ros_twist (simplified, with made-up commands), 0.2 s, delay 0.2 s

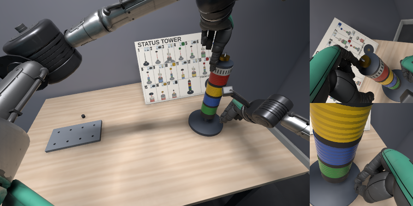R 592 -16 821, 3 38 -93, 100 -7 0, 0, tips 14 37 123, 19 48 125, 6 44 68, -10 41 61, -21 40 55. L 573 52 1059, 0 0 -100, -100 8 0, 35, tips 15 -12 125, 14 -80 125, 7 -43 74, -10 -40 66, -22 -39 60. Base. Head 25 33. Camera 157 38 1256, 66 35 -67, 41 -91 -7

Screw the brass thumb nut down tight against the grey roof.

right_twist: {linear: {x: 0.000, y: 0.000, z: 0.000}, angular: {x: 0.00, y: 0.00, z: 0.00}}
right_gripper: {position: 0.000}
right_thumb: {thumb_x: 0.000, thumb_y: 0.000, thumb_z: 0.000}
right_index: {index_x: 0.000, index_y: 0.000, index_z: 0.000}
right_middle: {middle_x: 0.000, middle_y: 0.000, middle_z: 0.000}
right_ring: {ring_x: 0.000, ring_y: 0.000, ring_z: 0.000}
right_little: {little_x: 0.000, little_y: 0.000, little_z: 0.000}
left_twist: {linear: {x: 0.091, y: 0.025, z: 0.001}, angular: {x: 0.00, y: 0.00, z: 0.00}}
left_gripper: {position: 0.039}
left_thumb: {thumb_x: 0.000, thumb_y: 0.000, thumb_z: 0.000}
left_index: {index_x: 0.006, index_y: 0.007, index_z: -0.002}
left_middle: {middle_x: 0.000, middle_y: 0.000, middle_z: 0.000}
left_ring: {ring_x: 0.000, ring_y: 0.000, ring_z: 0.000}
left_little: {little_x: 0.000, little_y: 0.000, little_z: 0.000}
cmd_vel: {linear: {x: 0.000, y: 0.000}, angular: {z: 0.00}}
head: {pan: 0.00, tilt: 0.00}
